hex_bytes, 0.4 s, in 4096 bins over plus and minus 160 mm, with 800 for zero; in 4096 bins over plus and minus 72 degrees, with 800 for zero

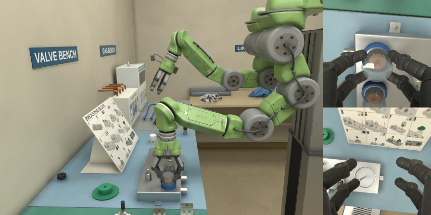R -34 207 1176, -48 88 -2, -5 0 100, 58, tips 18 -37 146, 18 37 146, -18 37 147, -18 -37 147. L 8 476 827, -1 100 0, -100 -1 3, 29, tips 19 23 145, 18 -23 146, -18 -21 145, -18 22 145. Base. Camera 1407, -1 25 97, 100 3 0

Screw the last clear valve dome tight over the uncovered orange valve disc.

7FD8047FD80080080089A8008008008008008008008008008008008008008008008067FA869E3580D83A8188067908398067A1830806860832800800800
